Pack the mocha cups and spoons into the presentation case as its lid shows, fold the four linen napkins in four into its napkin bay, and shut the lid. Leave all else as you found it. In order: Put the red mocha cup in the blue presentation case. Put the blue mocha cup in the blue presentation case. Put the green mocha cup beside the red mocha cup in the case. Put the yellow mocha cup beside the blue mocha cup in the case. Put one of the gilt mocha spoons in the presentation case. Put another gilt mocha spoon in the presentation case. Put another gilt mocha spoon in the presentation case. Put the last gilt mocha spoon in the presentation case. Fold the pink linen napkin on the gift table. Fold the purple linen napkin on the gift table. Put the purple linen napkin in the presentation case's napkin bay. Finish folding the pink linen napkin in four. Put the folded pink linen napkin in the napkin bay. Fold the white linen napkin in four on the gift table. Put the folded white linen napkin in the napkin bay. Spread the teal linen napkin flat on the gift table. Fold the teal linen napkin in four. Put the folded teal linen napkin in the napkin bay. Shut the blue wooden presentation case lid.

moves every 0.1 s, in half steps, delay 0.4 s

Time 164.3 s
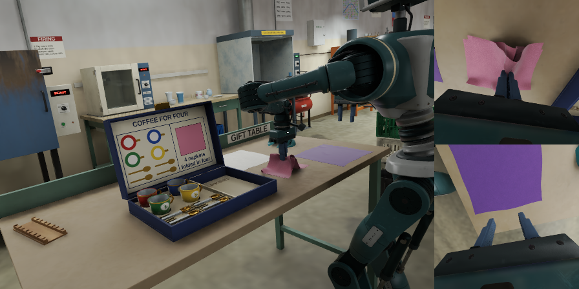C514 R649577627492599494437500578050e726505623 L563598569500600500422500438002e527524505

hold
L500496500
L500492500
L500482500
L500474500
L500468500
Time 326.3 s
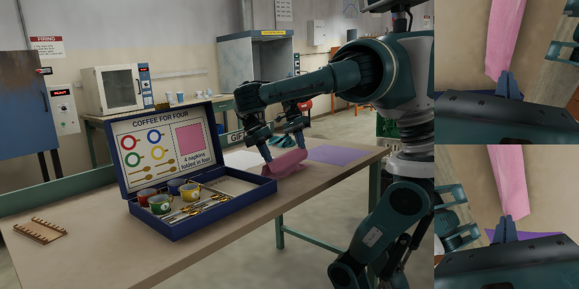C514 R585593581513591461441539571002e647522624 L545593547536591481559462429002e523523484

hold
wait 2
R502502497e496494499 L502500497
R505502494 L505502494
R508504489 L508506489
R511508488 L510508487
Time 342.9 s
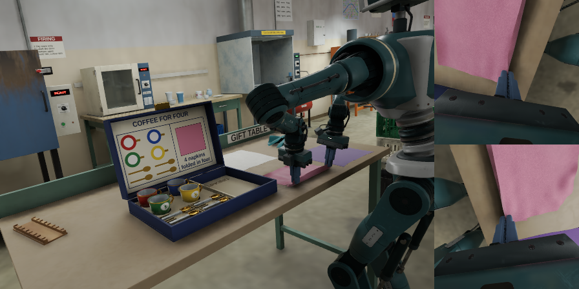C514 R605606557482598498436490576002e644523621 L564606523505598517564510424002e530523451

hold
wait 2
R502500497 L505500496
R506500492498500499500 L509500492
R512502484 L513502485498500499500
R517500477498500499500 L517500480497500498500
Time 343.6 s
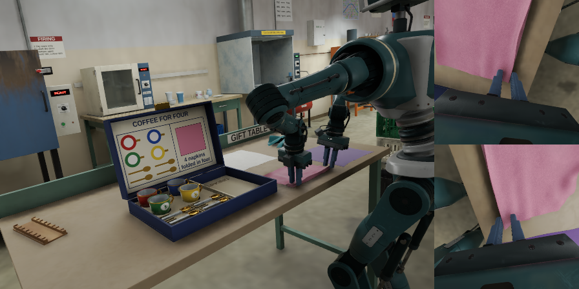C514 R605607557482598498436490576018e644523621 L564607523505598517564510424018e530523451

R518496479497500498500 L515494479
R516488482e494494498 L513488482497500498500
R510480490497500498500 L510480490497500498500
R502474497498500496524 L504474498497500498524
R495476506496500495500 L496476505497500498500
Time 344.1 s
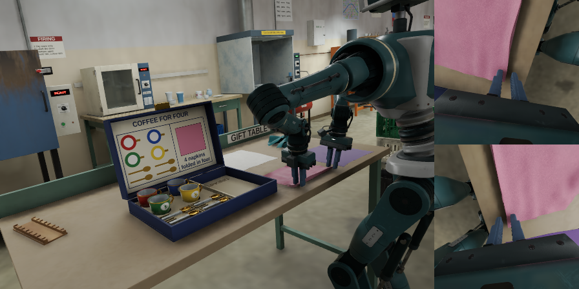C514 R608607554483598497436491576018e643525621 L567607519506599516564508424018e530523450

R489482512495500496500 L489482512495500496500
R484490518 L483490520
R481494523497500498500 L482494524498500496500
R479496525497500498500 L479496525498500496500
R479498525497500498500 L479498525497500498500
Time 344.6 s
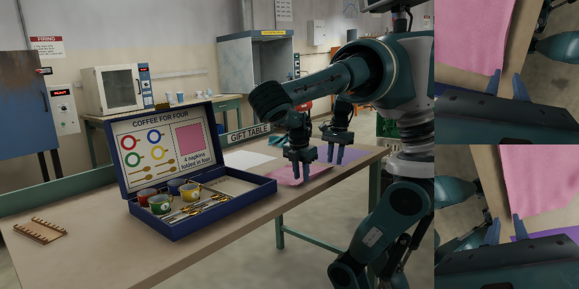C514 R609602553486599494436496577032e643521621 L568601518508599513564505424031e531521447

R481502523497500498500 L481504523497500498500e490498527
R481508523497500498500 L482508521497500498500
R485516521497500498500 L484514518497500498500
R488520516 L488518516
R492516511498500499500 L490516513498500499500
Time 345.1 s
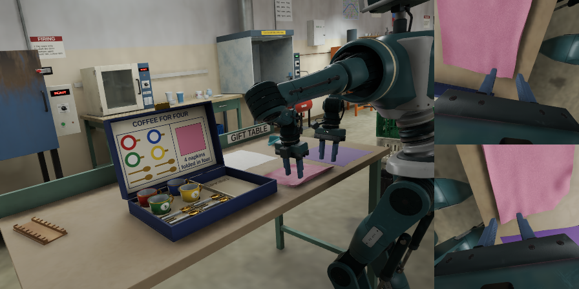C514 R604600559488599491436499577042e646519624 L563600524511599510564501423042e529522452

R495510506 L494510508
R498504503
L499502502
hold
L500500500
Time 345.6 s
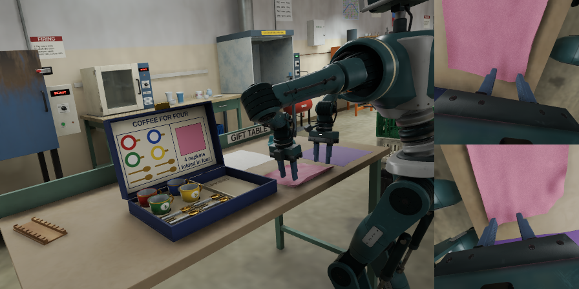C514 R600604563490599489436502577042e648520624 L559604528513599508564498423042e527523458

R500502500500500500503 L501500498500500500503
R500504500 L500502497
R501506498501500498500 L498506499
R502512497 L497512498499500502500
R502518497502500497500 L496518495498502503500
R501520498 L496520495
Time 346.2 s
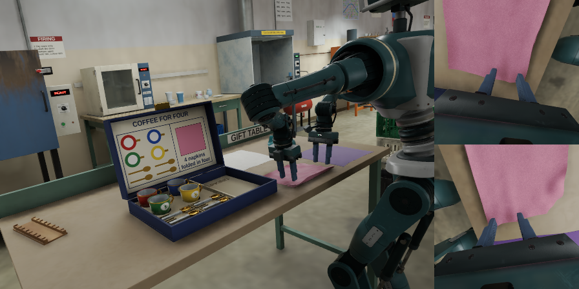C514 R600605563490599489436502577045e648520624 L559604529513599508564498423045e527523458

R501518498 L500520497
R500514500 L500516500
R500510500502500501497 L500510500502500501497
R500508500500500500496 L498508499500500500496
Re497496500 L498508499500500500508
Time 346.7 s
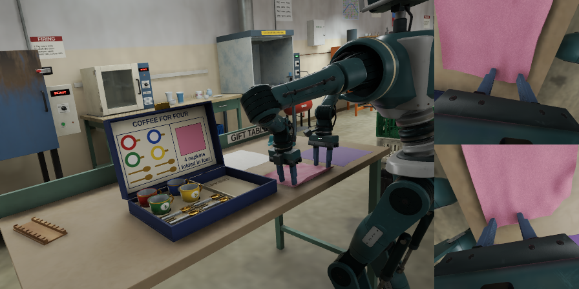C514 R600608563492599490436502577045e646522623 L558608528511599507564498423045e527524459

R502508501500500500503 L497508500500500500503
hold
hold
hold
hold
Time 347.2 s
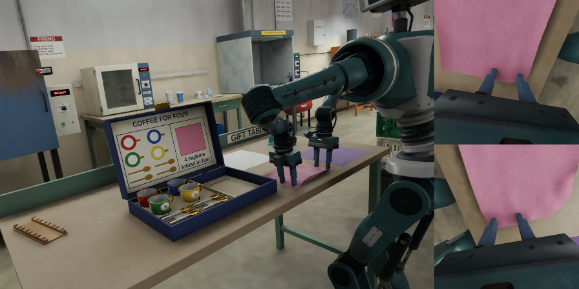C514 R600609563491599490436502577041e646523623 L558609528511599508563499423044e527525459

R502508501500500500490 L500508497500498500492
R502508501500500500490
R502508501501500498490 L498508499500500500492
R500508503501502498494
hold
R500508503500500500500
hold
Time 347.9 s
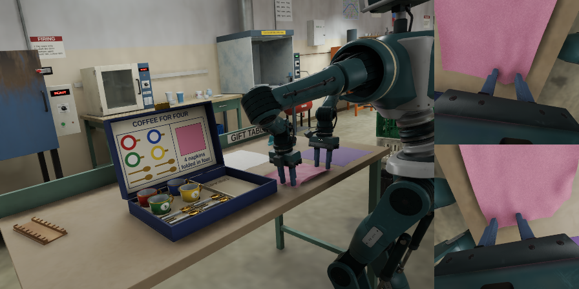C514 R600609563491599490436501577035e646523623 L558609528511599507564499423036e527525459

hold
R502508501500500500490 L498508499500500500492
hold
R500508500501500498497 L498508499500500500492
hold
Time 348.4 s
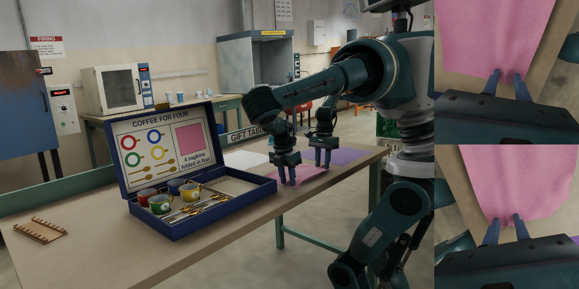C514 R600609563491599491436501577030e646523623 L558609528511599507564499423031e527525459

hold
R500508503
R500508503500500500491 L498508499500500500492
hold
L498508499500500500497
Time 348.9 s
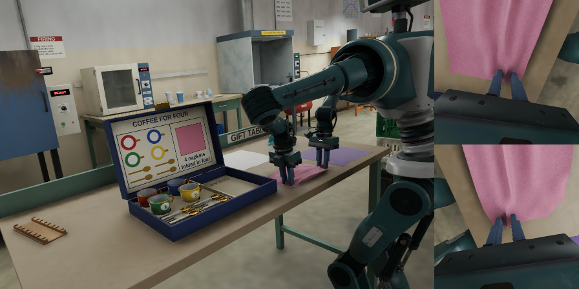C514 R600609563491599491436501577019e645523622 L558609528511599507564498423020e527525459

hold
hold
hold
R500508503500500500495 L498508499500500500496
R500508503500500500495
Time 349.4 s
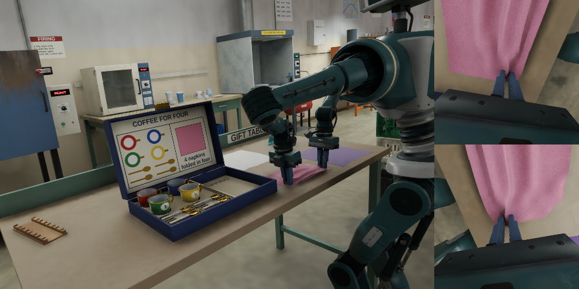C514 R600609563491599491436501577010e646523623 L558609528511599507564498423009e527525459

L498508499500498500497
hold
hold
hold
hold
hold
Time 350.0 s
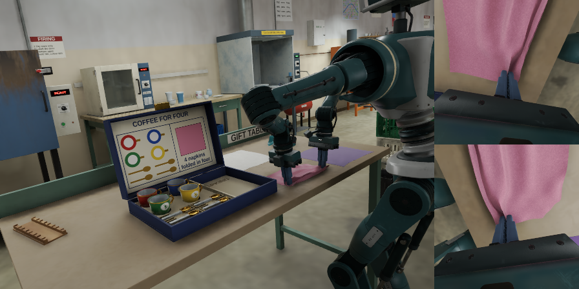C514 R600609563491599491436501577003e646523623 L558609528511599508564499423002e527525459

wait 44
R502502501 L498502499
R502494501 L498494499
R499480502 L499480502
R496466502502500501500 L498466503502500501500
R495460506 L495460506
R493460510 L493460510
R489462514 L489462514
R487462515 L487462515
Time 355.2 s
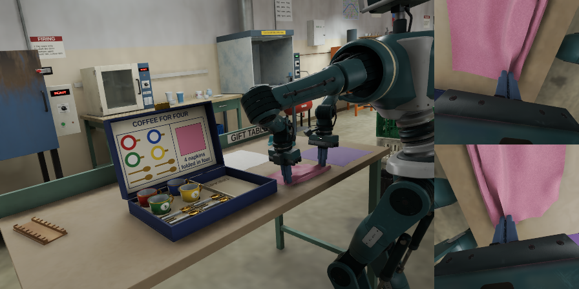C514 R600607563491599491436501577002e646521623 L558606528511599508564499423002e527525458

R485462517 L485464517
R485464517 L485464517e496484509
R485464517 L487464518e494482511
R485464517 L487464518
R484464518 L486464519
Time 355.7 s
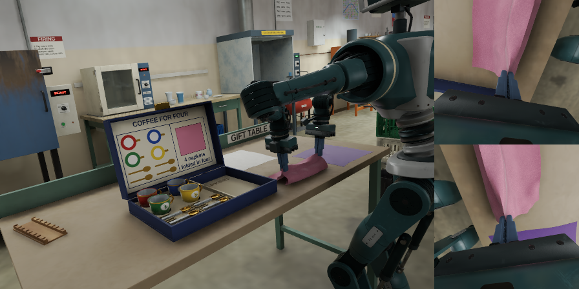C514 R597596566490599491436500577002e648515625 L555596531510599508564499423002e527521458

R486464519 L484464518
R487464518 L484464518
R487466518 L486464519
R484466518 L487466518
R485468517 L488468516502500501500
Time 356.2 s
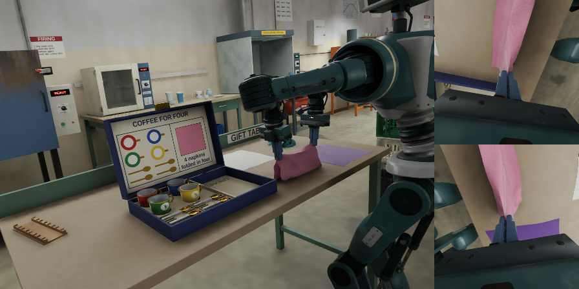C514 R593586571490599492436500577002e649509626 L551586536510599508564500423002e526517460

R489476512 L489476512
R494486508 L494484508
R498494503 L496494505
hold
hold
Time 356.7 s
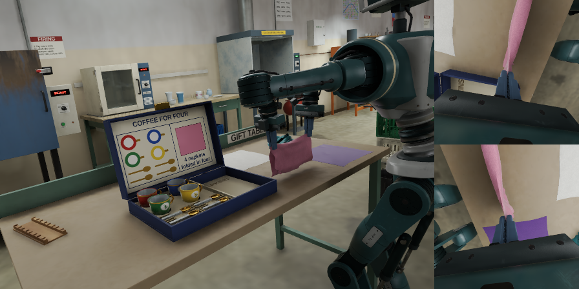C514 R590577576490599492436500577002e651504626 L548577540510599508564500423002e525515463

hold
R500500500
hold
hold
hold
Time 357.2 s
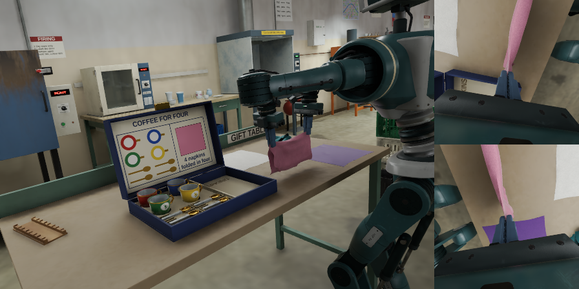C514 R589576576490599492436500577002e651503626 L547576541510599509564500423002e525514463

R495500506 L495500506
R487500515e498494499 L488500513
R477500528 L478500526
R470500537 L470500537
R465500544 L464500545
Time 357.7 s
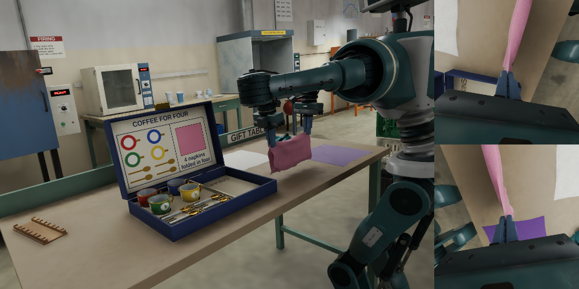C514 R589576576490599492436500577002e651503626 L547576541510599509564500423002e525514463

R462500544 L461498546
R461500546 L461498546
R461500546 L461498546
R463500547 L461500546
R462500544 L461502546e498496546
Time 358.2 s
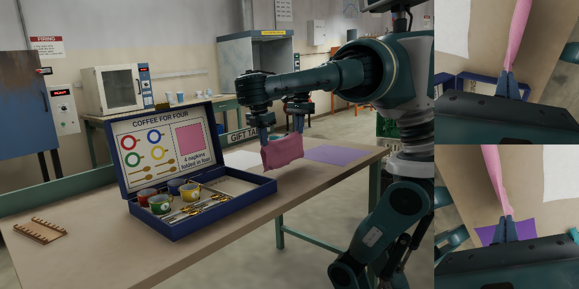C514 R582576585491599492436500577002e651504626 L540576550510599508564500423002e523515470

R462502544 L462502544
R468502541 L466500539
R475502531 L475500531
R483500520 L485500521
R493500510 L493500510
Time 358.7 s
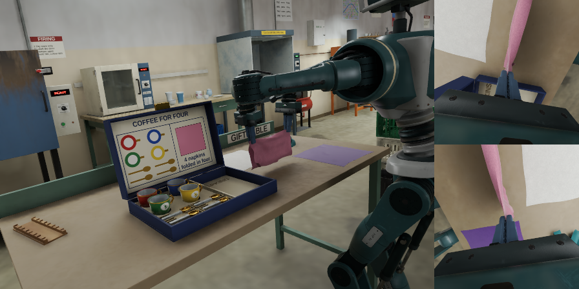C514 R572576597491599492436500577002e647506625 L529576562510599508564500423002e522515481

hold
hold
hold
hold
hold
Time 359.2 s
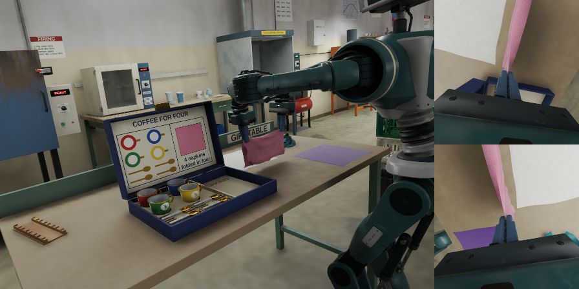C514 R567577603491599492436500577002e644508623 L525576568510599508564500423002e523515488

hold
hold
hold
hold
hold
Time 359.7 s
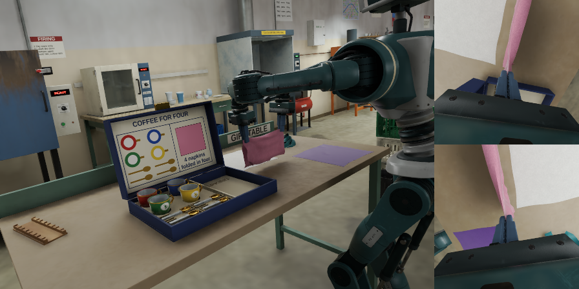C514 R567577603490599492436500577002e644508623 L525576568509599508564500423002e523515488

hold
R501504498 L501504498
R502508497502500501500 L502510497
R505518494 L505518494502500501500
R507524490503500502500 L507524490503500502500
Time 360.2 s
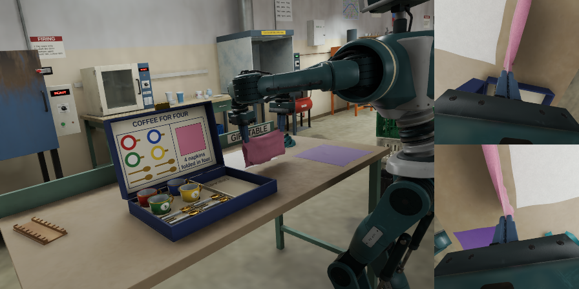C514 R567577603490599492436500577002e644508623 L525576568509599508564500423002e523515488

R508528489503500502500 L508528489503500502500
R510528487505500504500 L510528487505500504500
R513526485504500505500 L513526485505500504500
R515522483504500505500 L515522483505500504500
R516518482505500504500 L516518482506500505500
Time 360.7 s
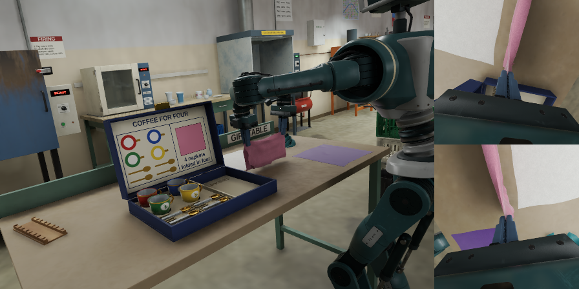C514 R568581602489599494436498577002e645509623 L526581566508599510564502423002e523517487

R515518479506500505500 L515518479506500505500
R515516479506500505500 L515518479506500505500
R517516480506500505500e502494501 L517516480505500506500
R517516480506500505500e502494501 L517516480505500506500
R517516480506500505500e502498501 L518518479505500504500
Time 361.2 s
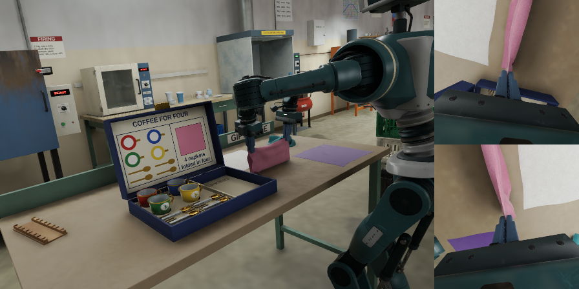C514 R572587597485599498436492577002e647511624 L530587562505599515564508423002e523519481

R518518479505500504500e502502501 L517518477505500504500
R518518479505500504500 L517516480505500504500
R518516479505500504500 L517516480506500505500
R518516479505500504500 L518516479506500505500
R517516477505500504500 L517516477505500504500
